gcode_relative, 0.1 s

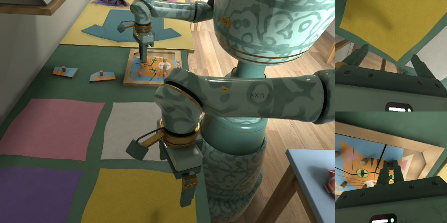R 321 -289 788, 0 -1 -100, 10 -100 1, 12. L 438 351 864, -1 0 -100, 0 -100 0, 110. Base. Camera 581 631 1307, -30 -70 -65, -94 35 5

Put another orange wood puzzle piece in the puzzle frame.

T1 G91 G1 X0.2 Y0.0 Z1.1 A0.0 B0.0 C0.0 S7.0
